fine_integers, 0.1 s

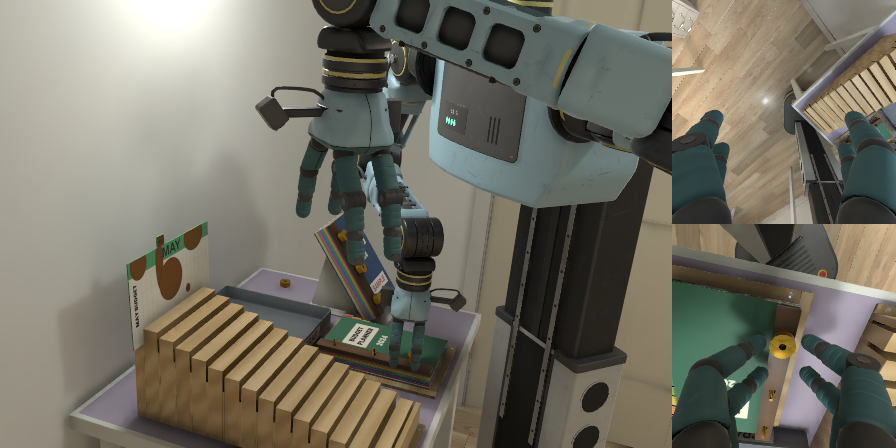R 125 -108 61, 1 0 -100, 55 84 1, 33, tips 18 -24 131, 19 24 131, -19 24 131, -19 -25 131. L 415 218 443, 0 0 -100, 0 -100 0, 112, tips 19 66 131, 19 -66 131, -19 -66 131, -19 66 131. Base. Camera 681 778 663, -39 -86 -33, -92 40 6
12464,-10772,6073,8925,30040,65,3254,1834,-2437,13106,1857,2437,13137,-1857,2402,13128,-1857,-2452,13105,41472,21811,44339,-31404,2,23,11170,1857,6611,13104,1857,-6614,13101,-1857,-6614,13101,-1857,6614,13101,0,0,0

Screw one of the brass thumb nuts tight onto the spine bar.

12787,-9748,6153,-523,31397,-27,3239,1834,-2420,13175,1857,2416,13136,-1857,2351,13158,-1857,-2462,13099,41491,21827,44332,-31406,2,16,11170,1857,6611,13103,1857,-6614,13101,-1857,-6614,13101,-1857,6615,13100,-3,20,0
